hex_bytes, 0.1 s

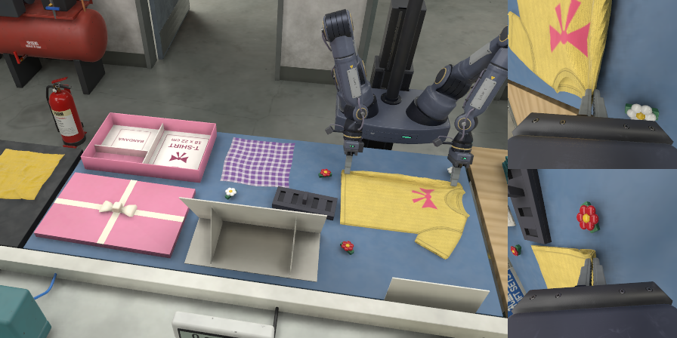R 356 1179 1242, -8 89 -45, 15 46 88, 3. L 736 1179 1178, -7 89 -45, 15 45 88, 4. Base. Camera 1213, 0 69 73, 100 0 0

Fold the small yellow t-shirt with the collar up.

8058228088177E8806FFF7FC8248138218077FEFFF800800800
